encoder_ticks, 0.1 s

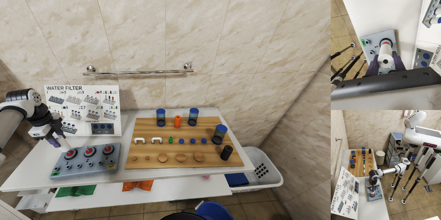R joints -109 98 88 71 83 95 100, 420 595 963, -1 -1 -100, 88 47 -1, 36. Torso joints 625. Base. Head 20 39. Camera 250 29 1427, 73 27 -63, 34 -94 0
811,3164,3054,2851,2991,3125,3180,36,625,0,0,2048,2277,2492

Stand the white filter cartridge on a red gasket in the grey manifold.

811,3152,3063,2856,2999,3113,3177,29,625,0,0,2048,2277,2492
